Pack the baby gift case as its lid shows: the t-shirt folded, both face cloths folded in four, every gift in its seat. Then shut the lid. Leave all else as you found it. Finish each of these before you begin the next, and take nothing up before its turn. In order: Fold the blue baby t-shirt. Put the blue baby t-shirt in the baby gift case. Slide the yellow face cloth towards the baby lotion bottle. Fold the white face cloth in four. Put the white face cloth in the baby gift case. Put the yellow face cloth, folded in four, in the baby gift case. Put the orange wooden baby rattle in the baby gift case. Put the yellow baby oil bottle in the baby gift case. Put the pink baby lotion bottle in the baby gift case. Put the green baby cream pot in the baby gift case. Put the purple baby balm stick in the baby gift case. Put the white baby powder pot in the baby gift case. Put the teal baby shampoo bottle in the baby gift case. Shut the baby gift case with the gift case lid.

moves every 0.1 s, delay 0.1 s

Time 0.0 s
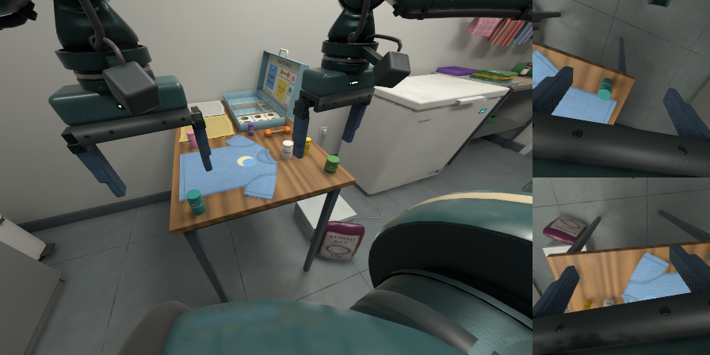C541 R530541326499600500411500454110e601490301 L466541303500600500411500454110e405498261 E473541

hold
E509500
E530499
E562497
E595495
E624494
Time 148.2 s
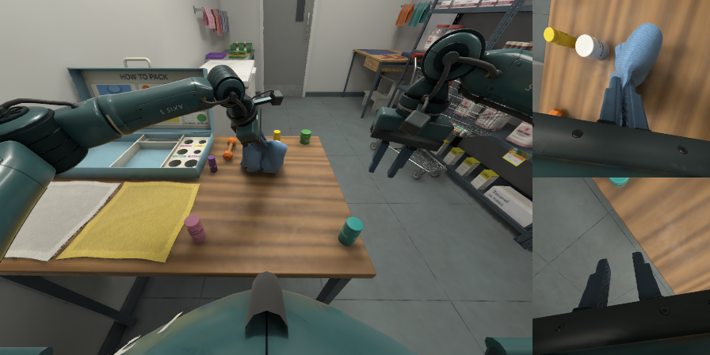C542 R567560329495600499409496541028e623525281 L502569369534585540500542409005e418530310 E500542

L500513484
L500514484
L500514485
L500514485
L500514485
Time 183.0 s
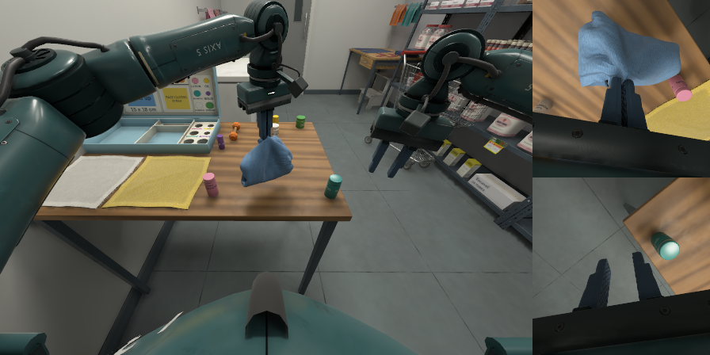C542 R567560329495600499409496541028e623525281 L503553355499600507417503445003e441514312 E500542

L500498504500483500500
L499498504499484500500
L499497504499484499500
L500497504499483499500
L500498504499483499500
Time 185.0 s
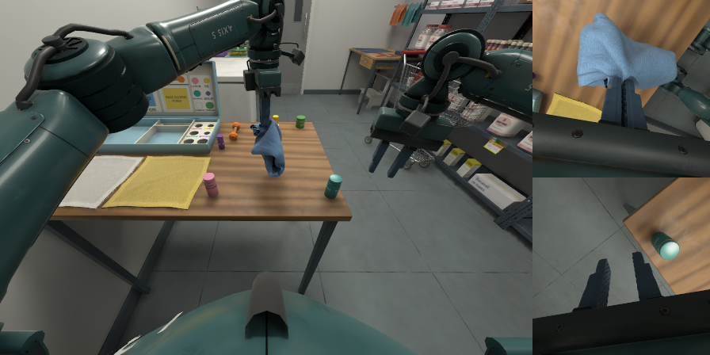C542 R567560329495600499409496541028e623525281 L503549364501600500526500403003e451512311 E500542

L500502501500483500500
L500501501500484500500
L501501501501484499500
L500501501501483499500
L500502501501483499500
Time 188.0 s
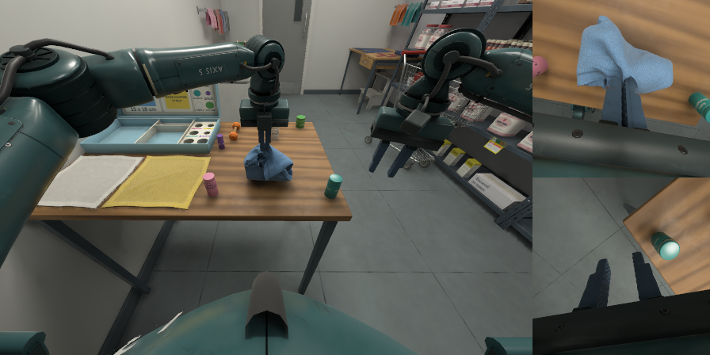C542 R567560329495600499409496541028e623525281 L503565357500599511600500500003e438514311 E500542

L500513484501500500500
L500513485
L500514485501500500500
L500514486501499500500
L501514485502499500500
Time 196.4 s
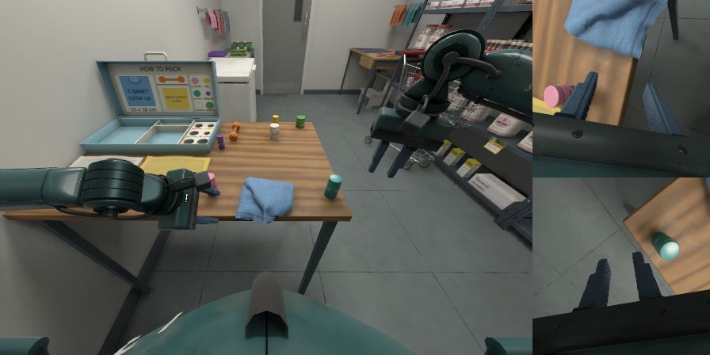C542 R567560329495600499409496541028e623525281 L473584323538579548500552414056e380529277 E500542

L507523505509498502500
L507520503508499501500
L506516502507499501500
L504511501506499501500
L503507501504500501500
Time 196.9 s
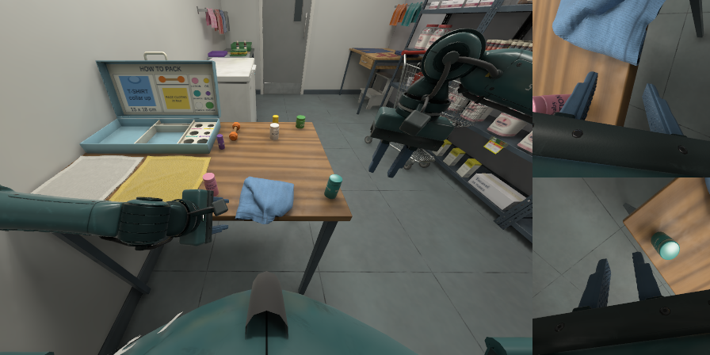C542 R567560330495600499409496541028e623525281 L476595325535572560501564423056e384537285 E500542

L502504500
hold
L500500500
hold
L500500500500500500497
L502499500
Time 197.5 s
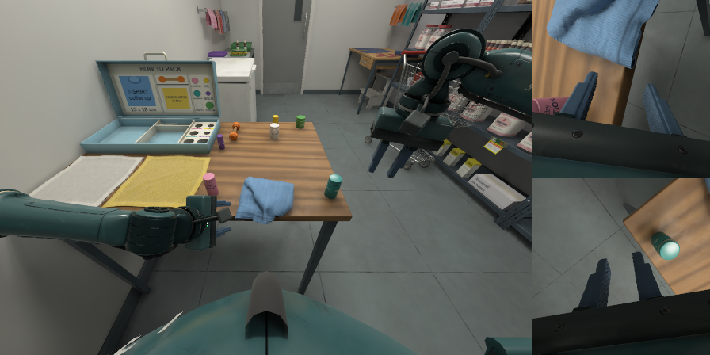C542 R567560330495600499409496541028e623525281 L477597326534570563500566425056e385540286 E500542

L506499499
L510499498
L513499497501500500500
L513499497e513499514
L511501498500500500478e511499512
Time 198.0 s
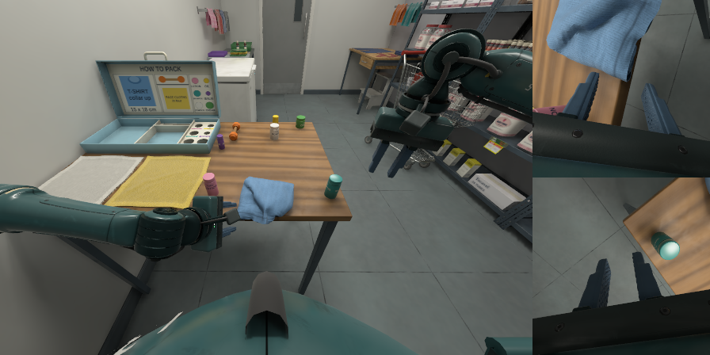C542 R567560329495600499409496541028e623525281 L482597325534570563500567426053e389541290 E500542

L506503500
L503504500500500500474
hold
L501500500500500500482
L500497500
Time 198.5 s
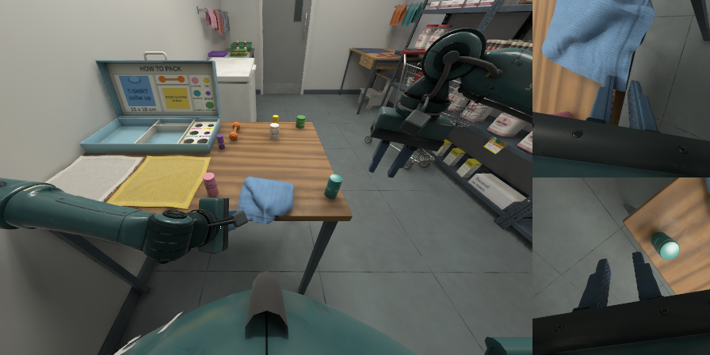C542 R567560329495600499409496541028e623525281 L484598324534570563500567426014e392541293 E500542

L500496499500500500495
L500497499
L500498500
hold
hold
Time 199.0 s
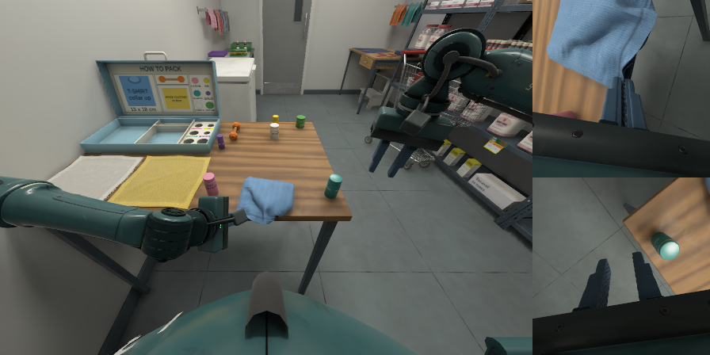C542 R567560329495600499409496541028e623525281 L484596324534570563500567426003e392540293 E500542

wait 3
L500498500
L501494500499500500500
L501490501498500500500
L502486501497500500500
L502484501497500500500
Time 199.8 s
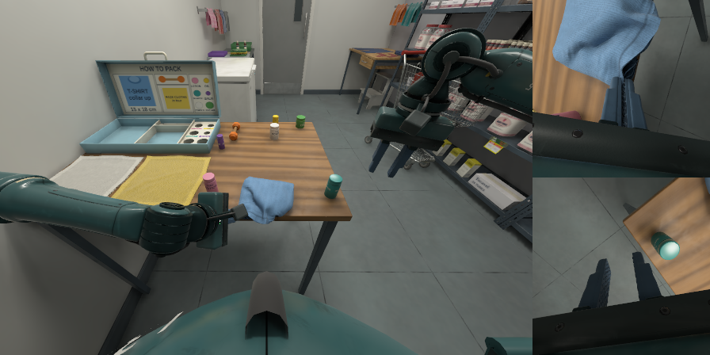C542 R567560329495600499409496541028e623525281 L485593324534571562500565424003e392539293 E500542

L502483502497500500500
L502483503496500500500
L502483503496500500500
L503483504496500499500
L503484506495500499500e503484500
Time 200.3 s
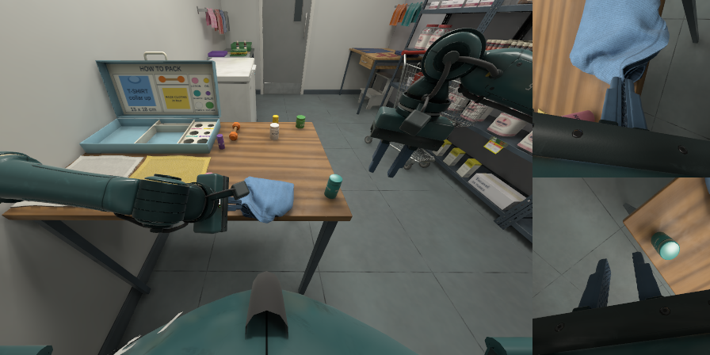C542 R567560329495600499409496541028e623525281 L486584326534575557500560420003e392531293 E500542

L503486506495500500500
L503487505495500500500
L502490504496500500500
L501493503
L500497501499500500500
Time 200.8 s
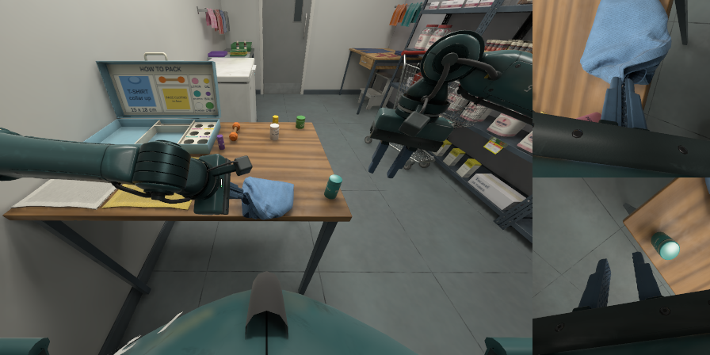C542 R567560329495600499409496541028e623525281 L487578328534579550500554416003e393525294 E500542

L500499501
hold
hold
L501498502
L501494505499500500500
L502490509499501499500
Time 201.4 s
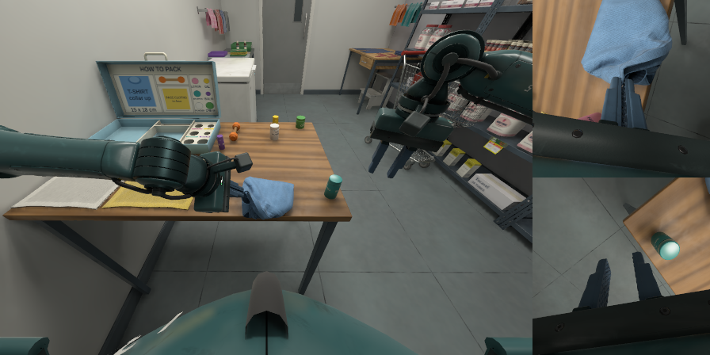C542 R567560330495600499409496541028e623525281 L487577329534579550500553415003e394525294 E500542

L503486513498501498500
L504483516498501498500
L505480518498502497500
L505479519498502497500
L504479520497502497500
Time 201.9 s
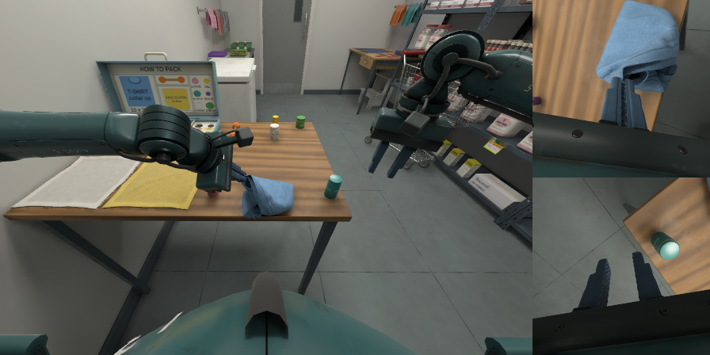C542 R567560330495600499409496541028e623525281 L489569336538580546500550413003e394522294 E500542

L504478519497502496500
L504477519498502496500
L504477518498502495500
L504477517498502495500e504496502
L503477517498503494500e504497502
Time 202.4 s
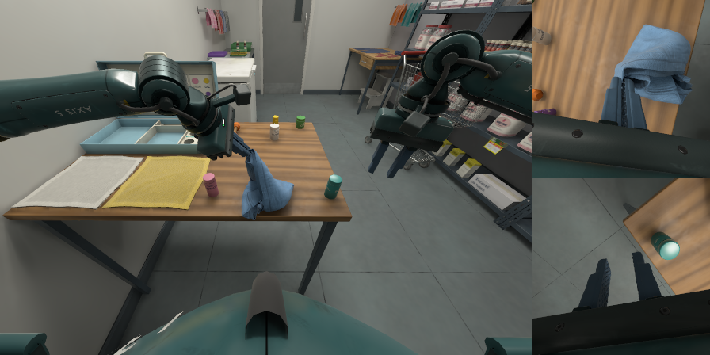C542 R567560330495600499409496541028e623525281 L491557346546579541500546411003e397520295 E500542

L503476517499503494500e503498502
L502480515499503494500e504499503
L502483512499502495500
L502488509499501497500
L501492506499501498500
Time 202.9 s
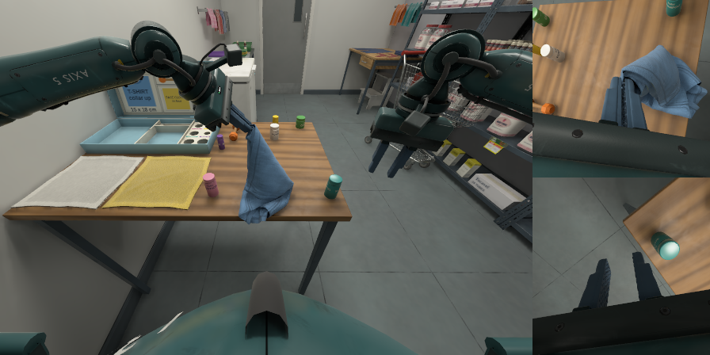C542 R567560330495600499409496541028e623525281 L493546354555575536500543410003e399519296 E500542

L500496503
hold
hold
hold
R500497500 L500497500
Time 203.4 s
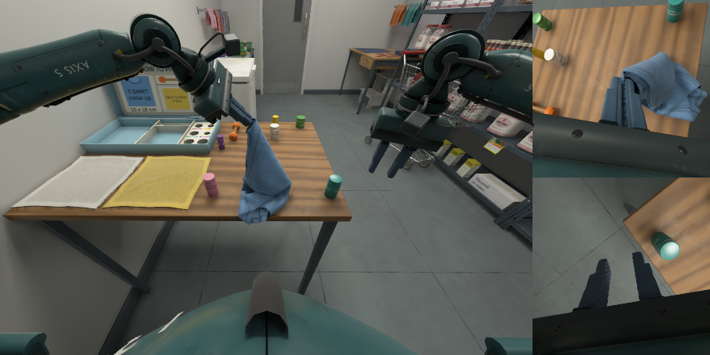C542 R567560329495600499409496541028e623525281 L493543356557574535500542409003e399519297 E500542

R500493500e500493500 L500492500e500493500
R500487500e500486500 L501487500e500486500
R500482500e500481500 L500482500e500481500
R500478500e500479500 L500478500e500479500
R500473500e499477501 L500473500e501477500
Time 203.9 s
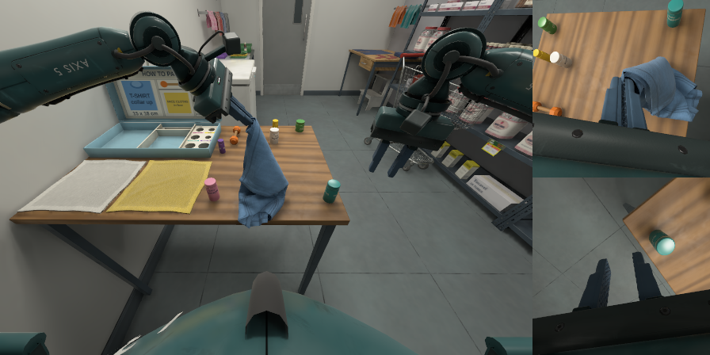C542 R567560329495600499409496541028e623526281 L493543356557574535500542409003e400519297 E500542

R500476500e499478501 L500476500e501478500
R500480500e500480500 L500480500e500480500
R500480500e500480500 L500480500e500480500
R500480500e500480500 L500481500e500480500
R500480500e500480500 L500480500e500480500
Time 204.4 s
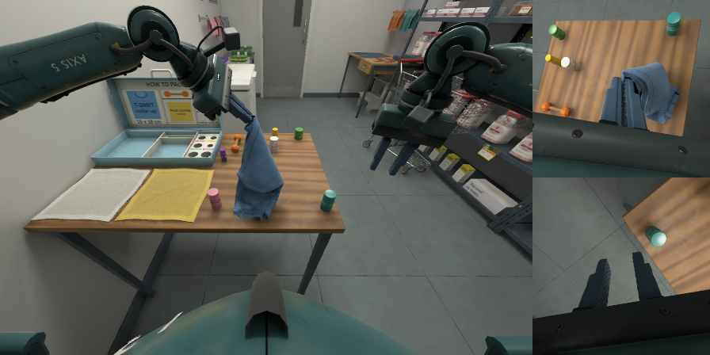C542 R567558329495600499409496541028e623526281 L493541356557574535500542409003e400519297 E500542

R500481500e500480500 L500480500e500480500
R500480500e500480500 L500479500e500480500
R500480500e500480500 L500481500e500480500
R500480500e500480500 L500480500e500480500
R500480500e500480500 L500480500e500480500
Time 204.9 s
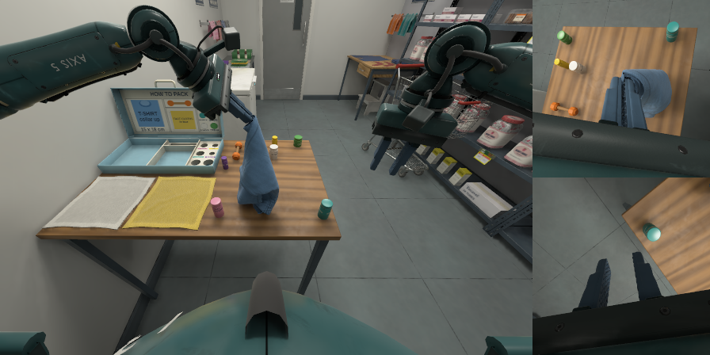C542 R567558329495600499409496541028e623526281 L493541356557574535500542409003e400519297 E500542

R500479500e500480500 L500479500e500480500
R500480500e500480500 L500480500e500480500
R500481500e500481500 L500481500e500481500
R500483500e500482500 L500482500e500482500
R500483500e500482500 L500483500e500482500
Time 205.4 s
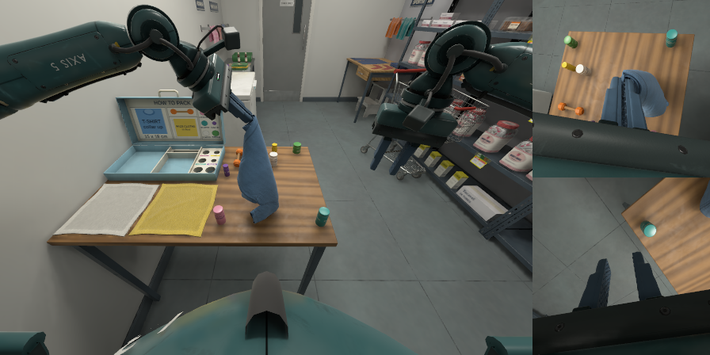C542 R567558329495600499409496541028e623525281 L493541356557574535500542409003e400518297 E500542

R500481500e500481500 L500481500e500481500
R500481500e500481500 L500481500e500481500
R500484500e500482500 L500484500e499483500
R500490500e501486500 L500490500e499486500
Re500492500
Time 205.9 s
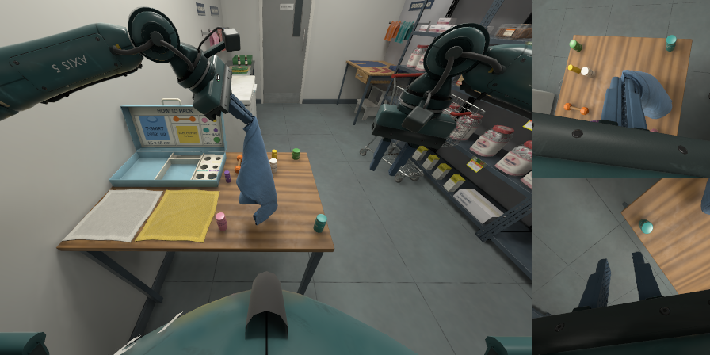C542 R567559330495600499409496541028e623526281 L493542356557574535500542409003e400519297 E500542

hold
hold
hold
R500499500
hold
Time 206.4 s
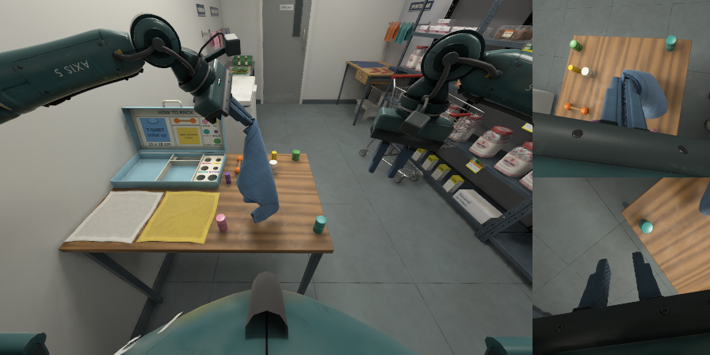C542 R567560329495600499409496541028e623525281 L493543356557574535500542409003e400518297 E500542

hold
hold
hold
L500499499499499500500
L500499499497497499500
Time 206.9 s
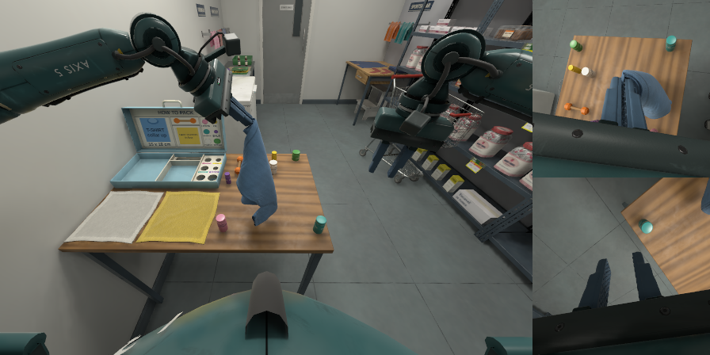C542 R567560330495600499409496541028e623525281 L493543356557574535501542409003e400518297 E500542

L500500499495494499500
L500500499493492499500
L500500499491490498500
L500500499490489498500
L500500499490488498500
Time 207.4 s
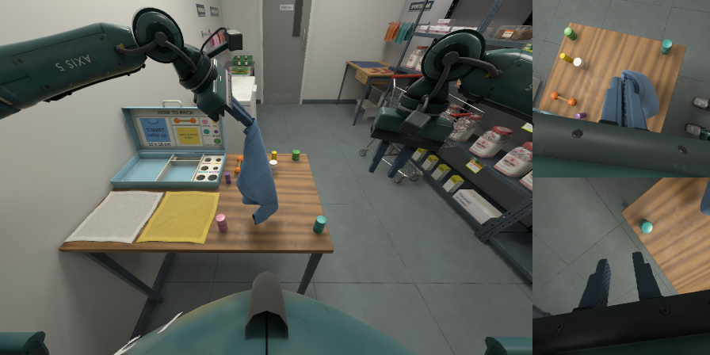C542 R567560330495600499409496541028e623525281 L493543356554577533514531406003e401517298 E500542

L500499499490488498500
L500500498489488498500
L500500498489488498500
L499500498490488498500
L499500499490488498500
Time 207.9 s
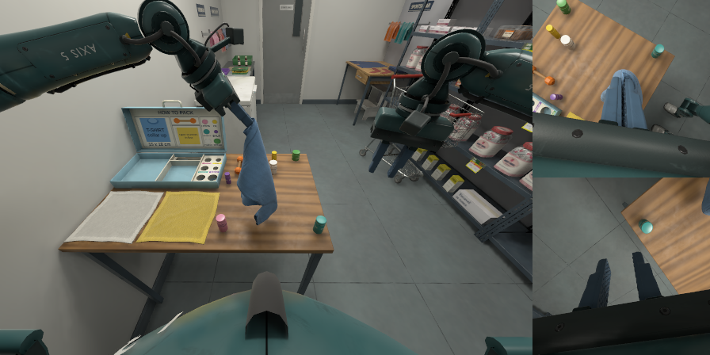C542 R567560330495600499409496541028e623525281 L493543355550582529536511407003e403514299 E500542

L500500499490488498500
L501500498489488498500
L500499498489488498500
L500499498489487498500
L500500498490488498500
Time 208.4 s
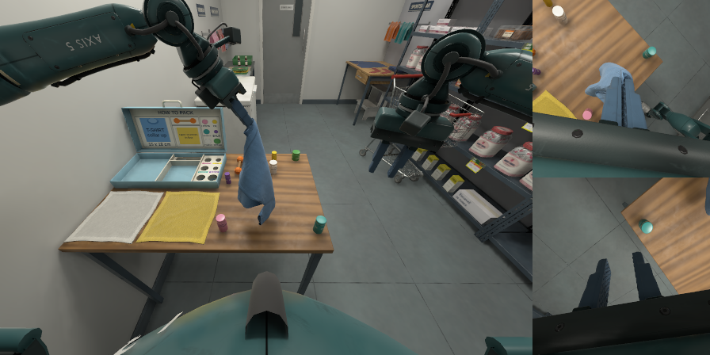C542 R567560330495600499409496541028e623525281 L493543354547585524556492418003e406512300 E500542

L500500498490488498500
L500500498490488498500
L500500498490488498500e504494500
L500500498489488498500
L501499498490487498500
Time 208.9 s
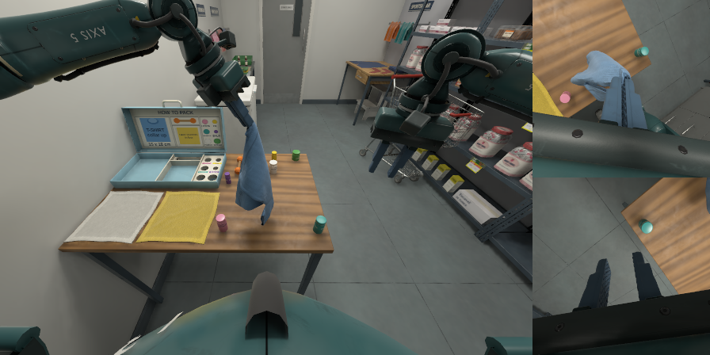C542 R567560329495600499409496541028e623525281 L493543353545588517573476436003e408510300 E500542

L501500498490487498500
L500499499491487499500
L500499499491487499500
L501500498492486499500
L501500498492486500500
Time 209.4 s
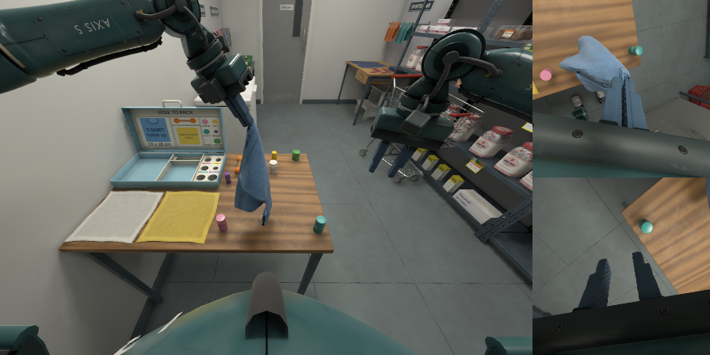C542 R567560330495600499409496541028e623525281 L493543352544589512585464461003e410509301 E500542

L500500498492486500500
L500500498492486500500
L500500498492486500500
L501500498492486500500
L501500499492486500500
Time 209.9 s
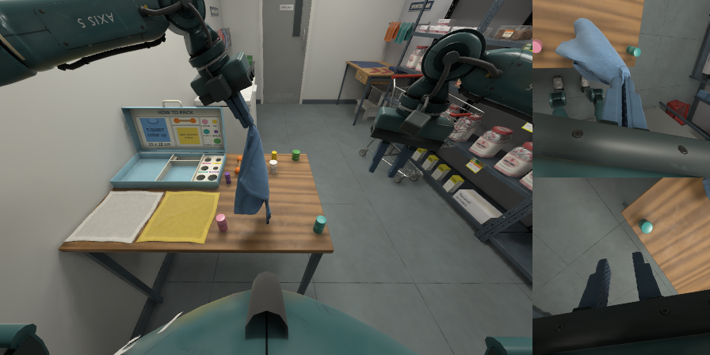C542 R567560330495600499409496541028e623525281 L494543351540591510591460490003e412506301 E500542

L501500499492486500500
L501500498491486500500
L500499498491486499500
L500499498492487500500
L500500498492486500500
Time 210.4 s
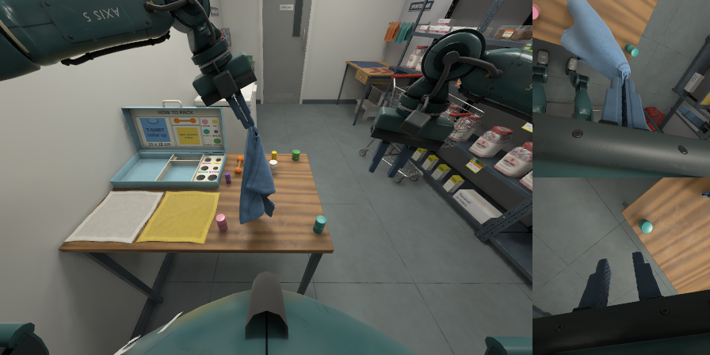C542 R567560330495600499409496541028e623525281 L494543350539592506590461520003e414505301 E500542

L501500498492486500500
L501500498492486500500e503494499
L501500498492487500500
L501500498493488500500
L501500498494490500500
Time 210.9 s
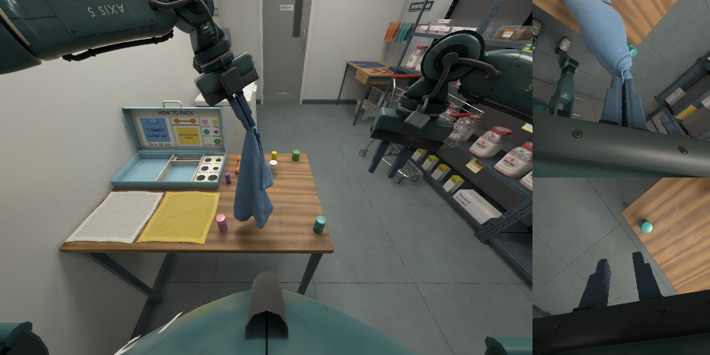C542 R567560330495600499409496541028e623525281 L494543349537593502581467548003e416503301 E500542

L500499499496493500500
L500500500497495500500
L500500500
hold
hold
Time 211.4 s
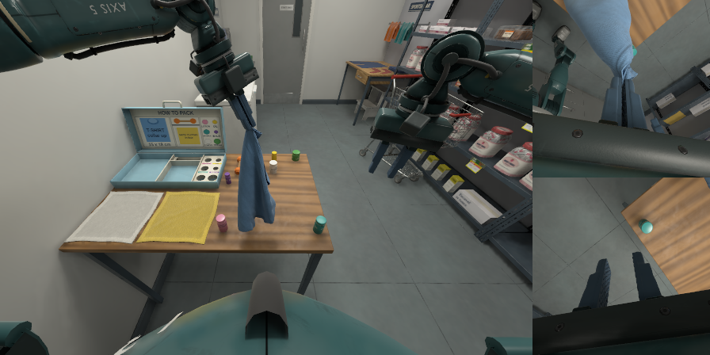C542 R567560329495600499409496541028e623525281 L495543349537593500576470558003e416502301 E500542

hold
hold
hold
hold
hold
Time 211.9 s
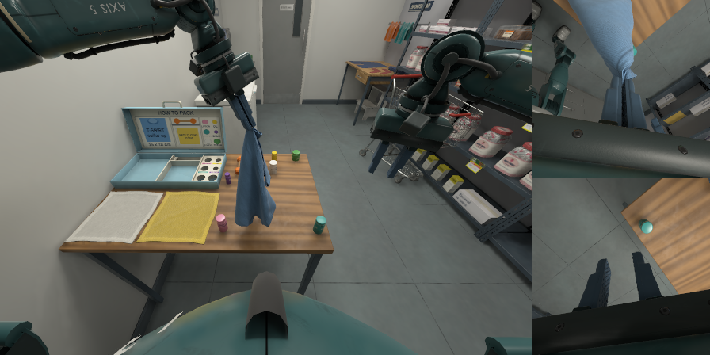C542 R567560330495600499409496541028e623525281 L495543349537593500576470557003e416502301 E500542

hold
hold
hold
hold
hold
